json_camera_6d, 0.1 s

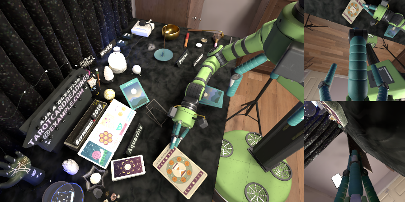R 77 168 685, -40 89 -21, 29 34 89, 4. L 196 -7 326, 2 60 80, -40 -72 56, 102. Camera 715, -2 -61 -80
{"right": {"position": [0.077, 0.168, 0.685], "rotation": [-0.869, -0.300, 0.394, 0.287, 0.343, 0.894], "gripper": 0.004}, "left": {"position": [0.196, -0.007, 0.326], "rotation": [-0.914, 0.333, -0.231, -0.405, -0.723, 0.559], "gripper": 0.102}}

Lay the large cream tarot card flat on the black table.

{"right": {"position": [0.077, 0.171, 0.689], "rotation": [-0.869, -0.300, 0.393, 0.286, 0.343, 0.894], "gripper": 0.000}, "left": {"position": [0.196, -0.008, 0.326], "rotation": [-0.914, 0.333, -0.231, -0.405, -0.724, 0.559], "gripper": 0.102}}
